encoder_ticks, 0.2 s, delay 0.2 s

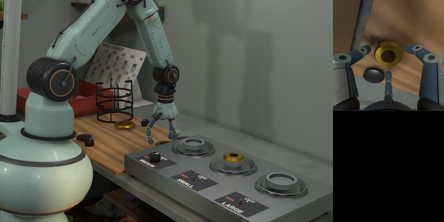R joints -3 33 115 -1 24 -85, 421 22 45, -1 0 -100, 1 100 0, 88, tips 0 -52 146, 45 26 147, -45 26 147. Torso joints 276. Base. Camera -638 -1339 673, 59 75 -29, 79 -61 1
2015,2429,3359,2032,2319,1075,88,0,-52,146,45,26,147,-45,26,147,276,0,0,2048

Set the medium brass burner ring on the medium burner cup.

2016,2458,3355,2031,2293,1076,66,0,-38,146,33,19,147,-33,19,147,276,0,0,2048
